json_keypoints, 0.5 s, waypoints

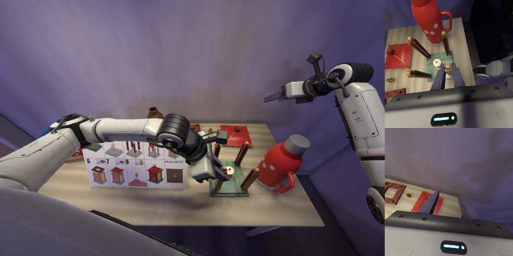R 743 -169 264, 64 31 -71, 43 -90 0, 60. L 366 -13 167, 18 -53 -83, -95 -32 0, 19. Base. Camera 147 25 585, 67 22 -71, 31 -95 0
{"right": {"points": [666.6, -205.8, 348.9, 725.7, -132.6, 264.2, 760.5, -205.1, 264.0]}, "left": {"points": [344.2, 50.4, 266.2, 347.2, -19.7, 166.9, 384.5, -7.3, 167.0]}, "base": [0.0, 0.0, 0.000]}

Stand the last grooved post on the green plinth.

{"right": {"points": [666.5, -205.8, 348.9, 725.6, -132.6, 264.2, 760.5, -205.2, 264.1]}, "left": {"points": [344.2, 50.3, 253.1, 356.5, -16.7, 153.8, 375.4, -10.4, 153.9]}, "base": [-0.1, 0.1, 0.000]}
